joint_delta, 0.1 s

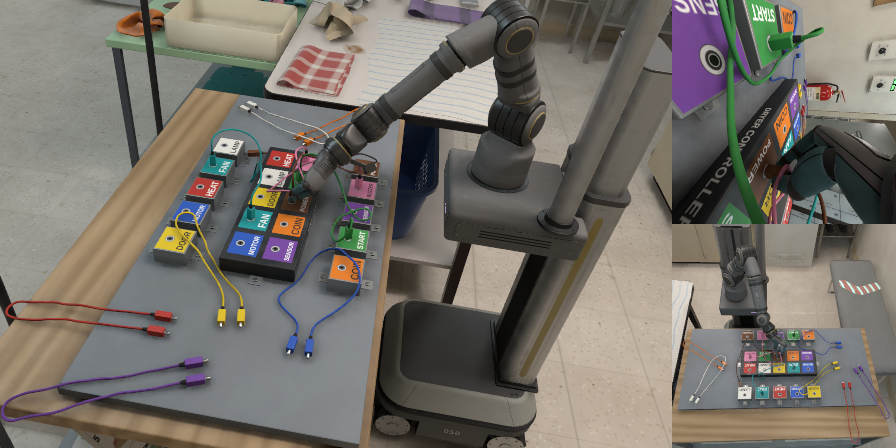R joints -55 24 -29 116 -51 -18 -1, 510 257 70, 63 -14 -76, 22 98 1, 0, tips 8 31 104, 13 49 106, 6 38 53. Torso joints 524. Base. Camera 345 1189 780, 6 -77 -63, -98 -15 9

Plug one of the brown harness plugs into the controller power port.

R537506520497432470526499t509530484i507467481m500500500 B500500500
